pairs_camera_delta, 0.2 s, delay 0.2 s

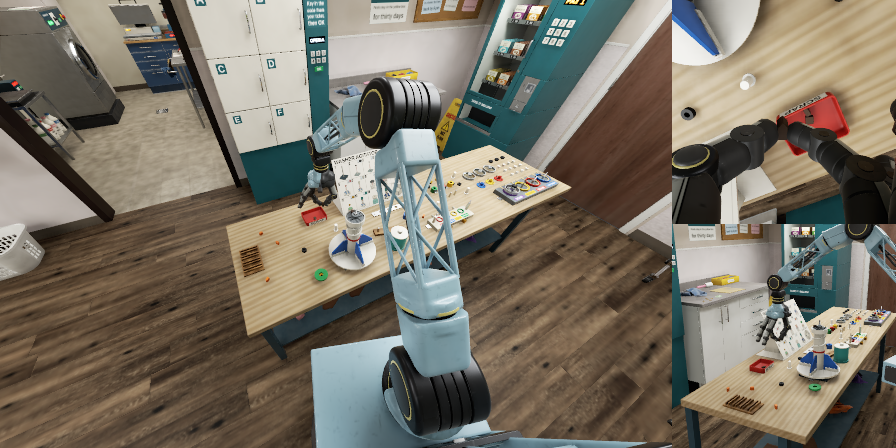R -62 -103 1034, -1 69 73, -100 -6 4, 5, tips 0 -17 175, 30 100 175, 0 12 178, -30 100 174. Base. Camera 877, 0 -68 -74

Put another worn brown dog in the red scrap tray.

position x=-49 y=+4 z=+100 rotation rx=+0.6 ry=-16.1 rz=-16.9 grip=-5 thumb thumb_x=+0 thumb_y=+6 thumb_z=-2 index index_x=+0 index_y=+0 index_z=+0 middle middle_x=+0 middle_y=-12 middle_z=-5 ring ring_x=+0 ring_y=-1 ring_z=+0 | base forward=+0 left=+0 turn_left=+0.0
